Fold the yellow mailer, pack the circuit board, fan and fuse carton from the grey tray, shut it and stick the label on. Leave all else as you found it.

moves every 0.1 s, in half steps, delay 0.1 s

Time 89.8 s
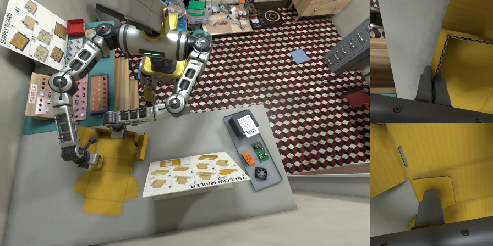C572 R388729269499600491599500488000e377656343 L425727309499600500491500400003e495665323

R453462503
R449478501500500500512
R465478495
R485470489502500499526e510482494
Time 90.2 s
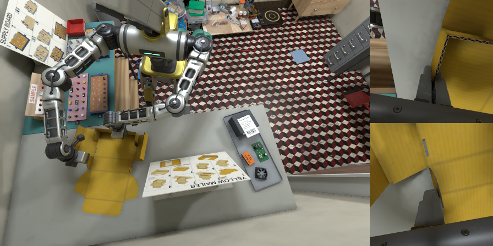C572 R379719270499600491599500488000e372652345 L425727309499600500491500400003e495665323

R506472485506500495500
R515482487509500492500
R514494491
R505500496504500499500
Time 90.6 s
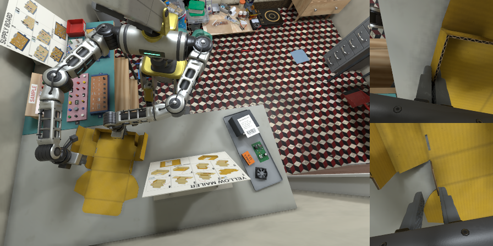C572 R379713268502600494599497488026e377650343 L425727309499600500491500400003e495665323

hold
hold
hold
hold
R502532493498498501497
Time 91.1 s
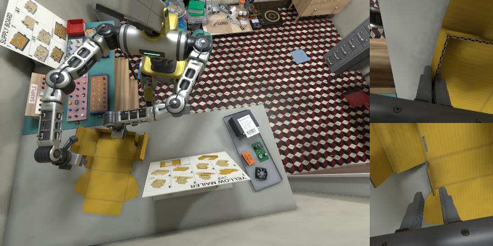C572 R380713268503600496599497488026e379651342 L425727309499600500491500400003e495665323

R505556491497496503500
R505556491
R499540493498500501500
R499524496
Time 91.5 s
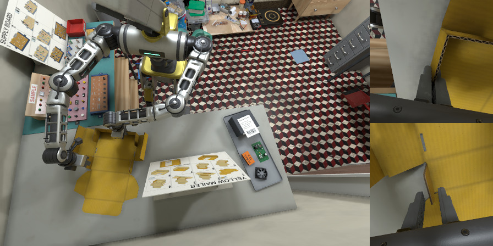C572 R381721267502600495599498490023e380655341 L425727309499600500491500400003e495665323

R497514497
hold
hold
R500502497500500500493
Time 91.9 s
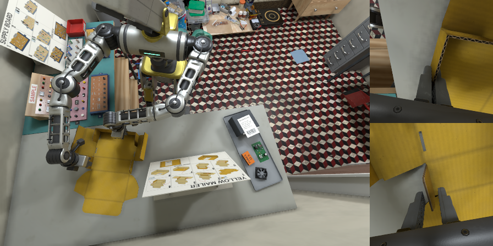C572 R381724267501600494599498490023e380657341 L425727309499600500491500400003e495665323

hold
hold
R499504498500500500493
hold
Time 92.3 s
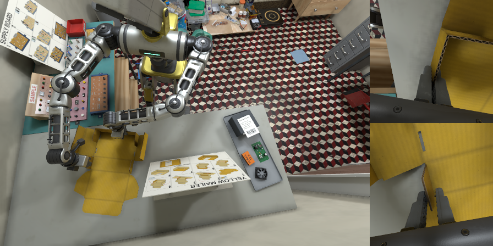C572 R381724267501600494599498490016e380657341 L425727309499600500491500400003e495665323

R497502497502500499497
R497502497
R497502497500500500497
hold
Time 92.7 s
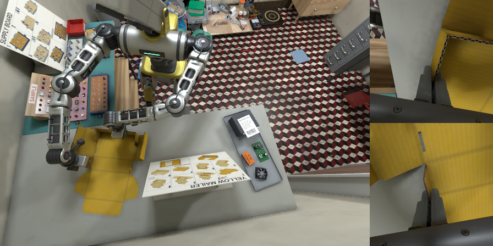C572 R381724267502600494599498490003e380657341 L425727309499600500491500400003e495665323

hold
hold
R498498501493500504500
R500494503485500507500
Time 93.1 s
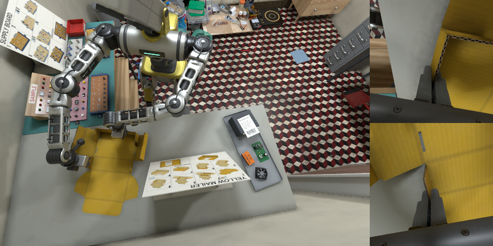C572 R381724267501600494599498490002e380657341 L425727309499600500491500400003e495665323

R501492510478502511500
R502490514473502515500e445458541
R504490520476504515500
R505492527485506513500
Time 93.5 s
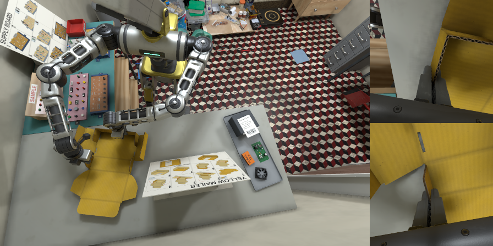C572 R382721269492596475599505488002e369650348 L425727309499600500491500400003e495665323

R507498536495508507500 L503528495
R509500539507508499500
R515504542516508494500
R519506547522508492500
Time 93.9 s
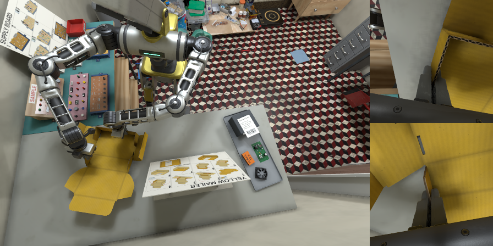C572 R381720274484594469598511481003e363645354 L425727310499600500489500401003e496665323

R520510549524508488500
R520514546523504484500
R519518541521502482500
R520518536518502485500
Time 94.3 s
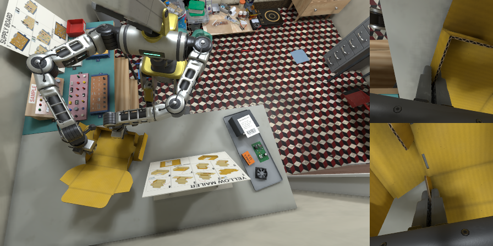C572 R382721282486597478597509477003e362645355 L425727310499600502489502401003e496666323

R517520530517502486500
R516520526515500487500
hold
hold
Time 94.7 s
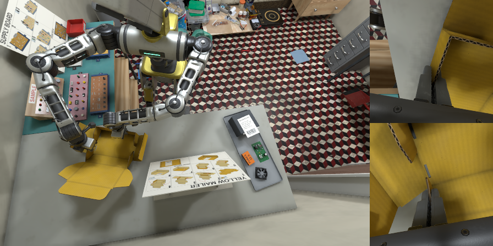C572 R383721285489598483597506476003e360645357 L425727310499600502489502401003e495666323

hold
R513520515499500496504
R513524518487502500500e484496518
R511524519483500499500
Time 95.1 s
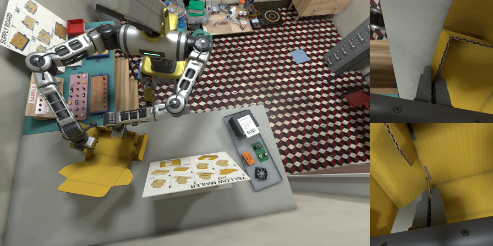C572 R383721286487597478597507475002e360645358 L425727310499600502489502401003e495666323

R511524519485500497500
R512528521493502495500
R515530524504504492500
R516532526507504489500
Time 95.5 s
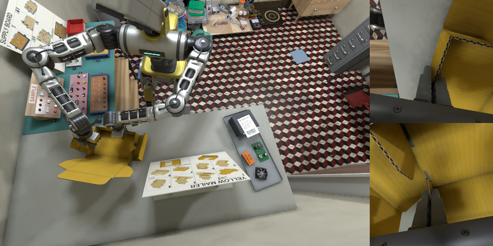C572 R384723289484593466596506472003e356644362 L425727310499600502489501401003e495666323

R515534524508504488500
R515532521508502488500
R515532518508502488500
R513528515507502489500
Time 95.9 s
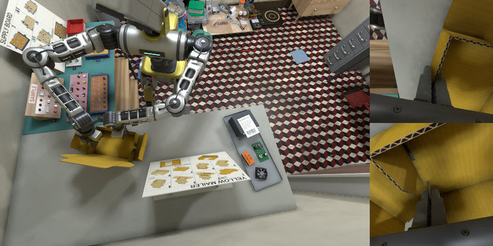C572 R385726292486593466595503468003e355646364 L425727310499600502489501401003e495666323

R510526512
hold
hold
hold
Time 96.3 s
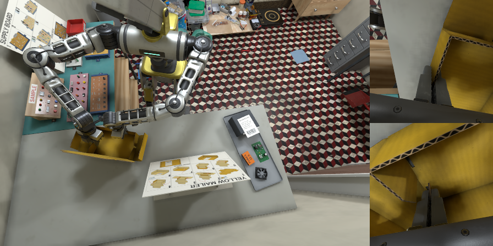C572 R386727293487593466594501466003e354647364 L425727310499600501489501401003e495666323

R502512499513494494500
R499506493522492495500
R497500484529490494500
R493494480533488496500
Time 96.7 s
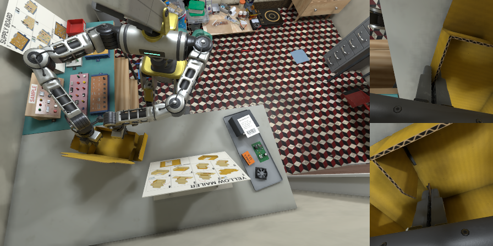C572 R385726292489596475595503469002e355646363 L425727310499600501489501401003e495666323

R491490476535488495500
R489488475535490495500
R491488474526490497500e544502456
R491490471515492496500
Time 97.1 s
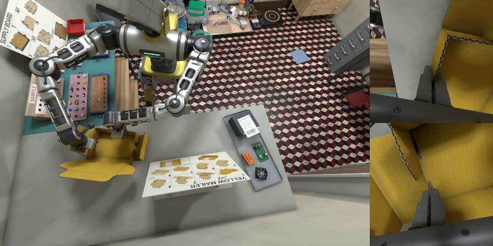C572 R384723288496600500598504480002e363647354 L424727310499600500491500400003e495665323

R488490471505492496500
R488492471497494497500
R488494473
R490498479494502502521
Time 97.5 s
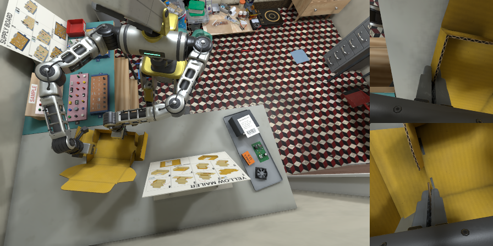C572 R384721284499600507599502487003e369648349 L424727309499600500492500400003e495666323

hold
hold
R499504496497502500500
R499500496
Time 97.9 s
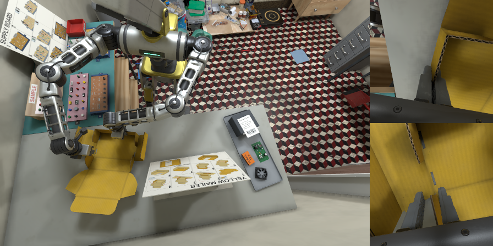C572 R383721282498600504599503486024e369648348 L424727309499600500492500400003e495665323

R499484496
R500464497500500500506
R500452497
R499452496500496500509
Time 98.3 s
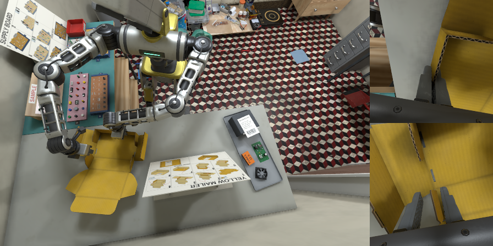C572 R383715282498600504599503486030e369646349 L424727309499600500492500400002e495665323

R498470491500470500500
R498492488500444497510e506496495
R497504487500432497500e506500495
R497502487500428497509
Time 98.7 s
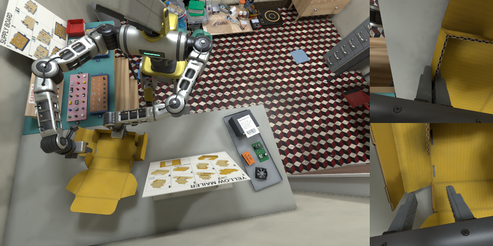C572 R383710281498600503599501514049e369644349 L424727309499600500492500400002e495666323

R495502488499428498500
R495502488500428500509
R494502487500430500500
R497502487500430497510e506504495
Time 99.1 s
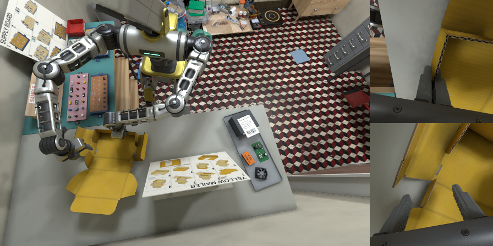C572 R382709279498600501578501563067e370645348 L424727309499600500492500400002e495665323

R497502487500428497500e507498496
R497500487500428497509
R497502487499428498500
R497502490499434498500
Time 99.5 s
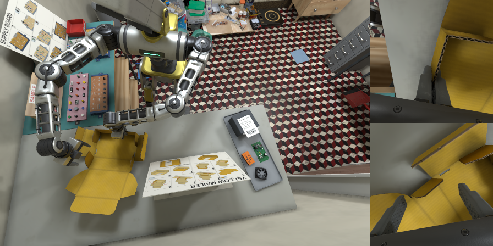C572 R381709276500600500536500593086e371646347 L424727309499600500492500400002e495666323

R496502493500460500500
R498502494500486500500
hold
hold
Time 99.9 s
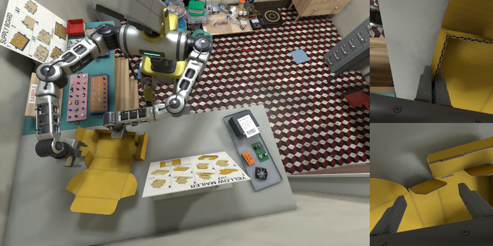C572 R381709275500600500511500599086e372647346 L424727309499600500492500400002e495666323

R504536499500498500500
R507564499500494500500
R504558505
R502532509
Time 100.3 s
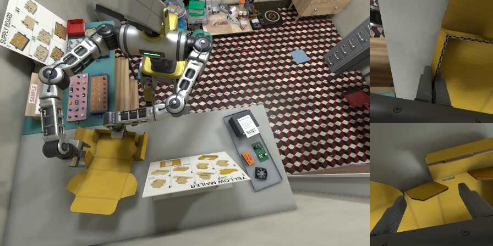C572 R382717276500600500509500600086e372650346 L424727309499600500492500400002e495666323

R500514516
R500506521503500500500e483490514 L506528498500496497500
R499502530507500499497e485490510 L505528496
R498500535512500498500e485494513
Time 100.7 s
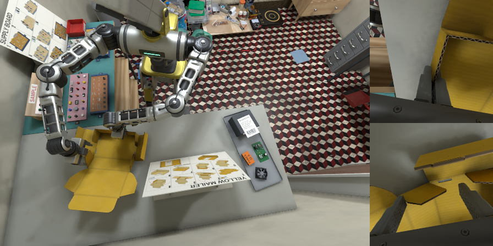C572 R382718279500600498509502600087e368650348 L424727309499600500492500400003e495665323

R499498533510500499491e484492516
R499502530 L506528495500494497500
R498506520507500499500
hold
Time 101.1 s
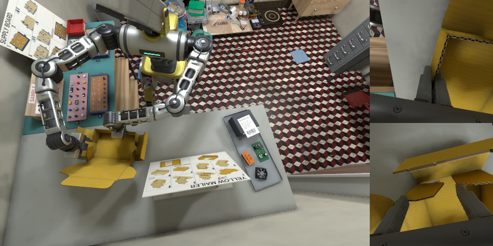C572 R383716285500600501508499600078e365648352 L424727309499600500493499400003e495665323

hold
hold
R500510513504500499497
R501510523
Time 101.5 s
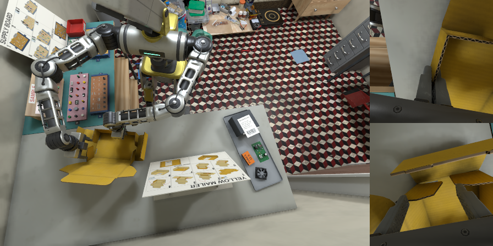C572 R383716285500600502508498600077e364648352 L424727309499600500493500400003e495665323

R502512527
R503514526
R504514523
R502516522
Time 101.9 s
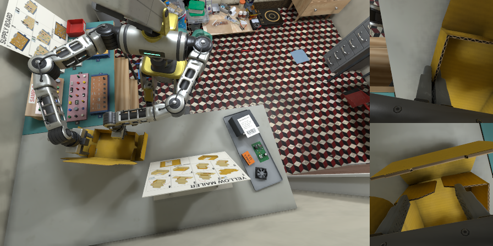C572 R383716290501600502509498600075e361648356 L424727309499600500493500400003e495666323

R501516517503500500500
R502518512501500502500
R501516507500500500500
R501516504
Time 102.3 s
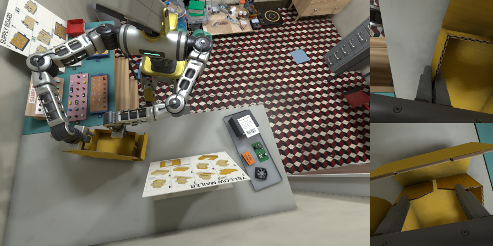C572 R384717293500600499509501600075e358648358 L424727309499600500493500400003e495666323

R501516504503500500500
hold
hold
hold
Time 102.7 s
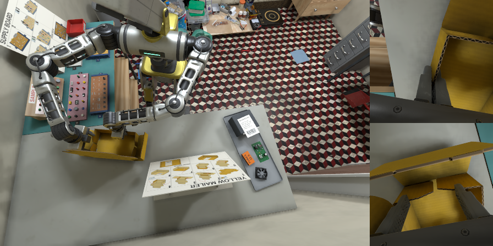C572 R384717293500600499509501600075e358647359 L424727309499600500493500400003e495665323

L502516499502498499522
L501498502500500500526
L498452501500502500500
L504416499499500498506
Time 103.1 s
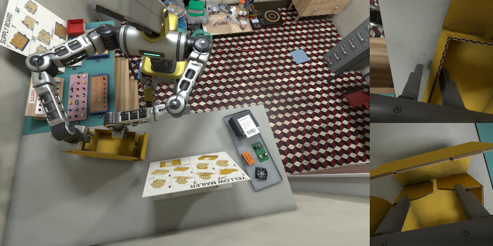C572 R384717293500600499509501600075e358647359 L425726309499600500492500400029e496666323

L516418494500486497500e515452490
L528434490500470497506e527458488
L540448485500456500500e538470484
Re502500499 L547458484500446500506
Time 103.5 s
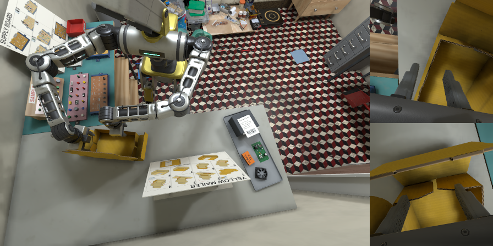C572 R384717293500600499509501600075e358647359 L429710308500600500507500400041e499657321

L548462483502442499500
L547464481502442499504
L546470480503442503500
L543476477505444506500
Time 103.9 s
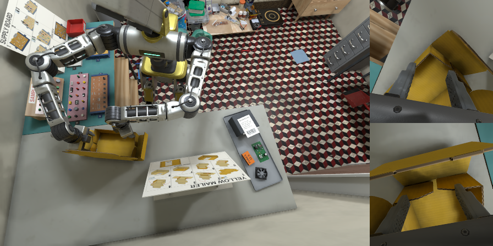C572 R384717293500600499509501600075e358647359 L440701305500600500548500412051e509653318

L541486474509446511500
L537496469511446517500
L536500468511448519500
L536500468511448519500e565512500
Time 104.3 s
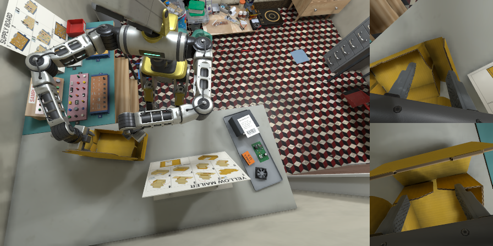C572 R384717293500600499509501600075e358647359 L448698299488599505579512439051e521654316

L534498466511448519500
L536498465511448519500
L537500466512450521500
L537506469512456524500
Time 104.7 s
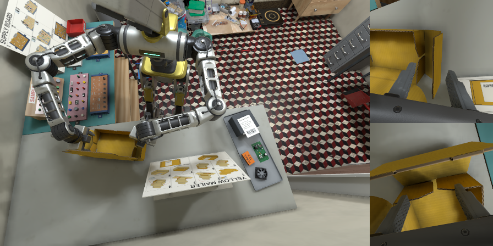C572 R384717293500600499509501600075e358647359 L456698292472596505593528475051e535657317

L539528478511472538500
L539544491506490547500
L529534497501500533500
hold
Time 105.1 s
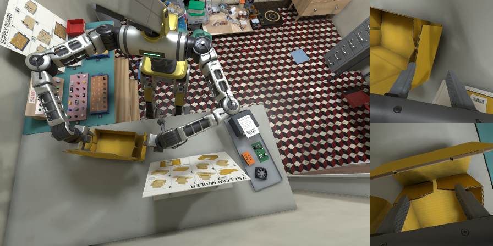C572 R384717293499600499509501600075e358647359 L465704288446584504584554493051e553667323

hold
L499502498502500499500
R498516504 L499502498
L497508500
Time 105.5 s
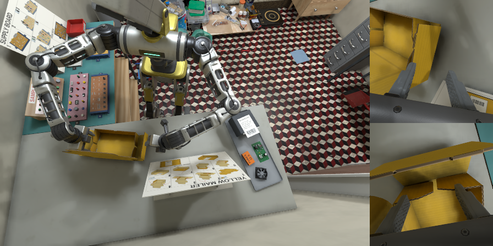C572 R384717293500600499509501600075e358647359 L465704288444583505583556493051e555670324

L493540501501500504500
L486574502502500509500e501536510
L466574503500500513500e491540508
L443554503500500516500e474536501
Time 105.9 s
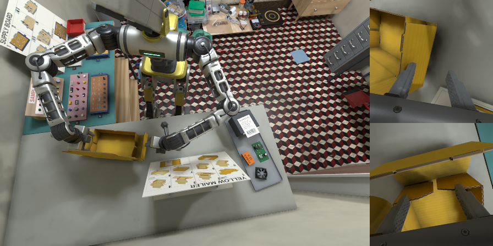C572 R384717293500600499509501600075e358647359 L463714288441580506580560493051e555674325

L429534505501500520500
L424518506501500520500
L440498506502500512500
L459482503500500500500
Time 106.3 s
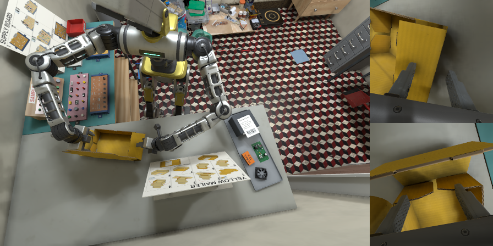C572 R384717293500600499509501600075e358647359 L448720290430571506571570494051e548681325

L466478503499500493500
L466480503499500490500
L467488501500500484500
L467494501498500478500
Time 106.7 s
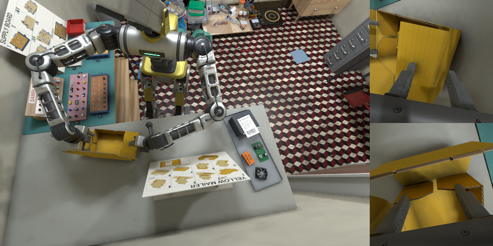C572 R384717293500600499509501600075e358647359 L441715290434575506574566494050e541679322

L470500502497500471500
L476506499497500466500
L483512499498500463500
L489514499498500463497
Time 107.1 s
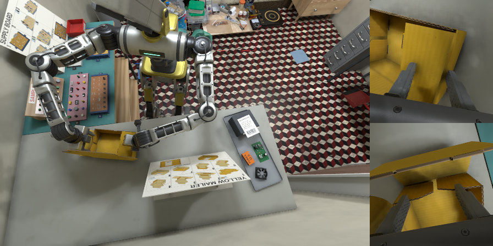C572 R384717293500600499509501600075e358647359 L435715291452588504587548492051e529672318

L496518501498500463500
L499520498495500463497
L500522497486498468500e450474503
L499522493478498474497
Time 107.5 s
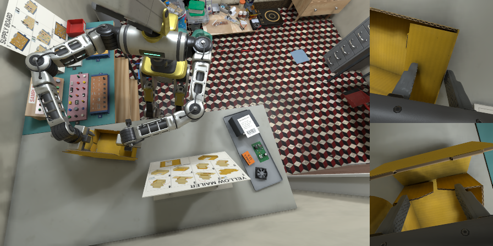C572 R384717293500600499509501600075e358647359 L435719291478598501597522492045e515665318

L501522489474498478500
L500524487471498480496
L503522485467498486500
L504522483465498493495
